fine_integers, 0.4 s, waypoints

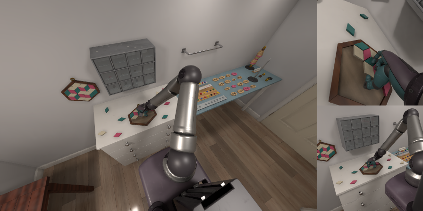R 553 31 17, 0 0 -100, 87 49 0, 25, tips 16 19 107, 16 75 108, 6 44 70, -10 41 61, -22 41 56. Base. Camera 12 121 797, 57 -26 -78, -42 -91 0
55328,3063,1656,15875,27109,10,2547,1581,1885,10696,1645,7506,10771,614,4358,7025,-983,4136,6094,-2179,4086,5561,0,0,0

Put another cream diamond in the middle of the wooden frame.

54913,2153,3156,15900,27098,4,2882,1584,1683,10597,1554,7805,10729,614,4364,7366,-980,4128,6394,-2079,3945,5939,0,93,-5
